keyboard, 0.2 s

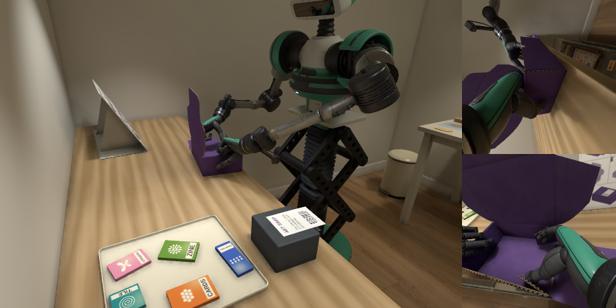R -79 424 1097, 19 70 -69, -97 1 -25, 81, tips 15 -1 125, 24 95 125, 6 95 125, -10 40 66, -21 39 59. L -41 437 918, -72 70 -5, 17 10 -98, 3, tips 14 -35 124, 24 -53 125, 6 -53 125, -10 -43 56, -22 -42 51. Base. Camera 475, 0 39 92, 100 -1 0

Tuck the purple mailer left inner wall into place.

R> a1 w5 z2 L> x3
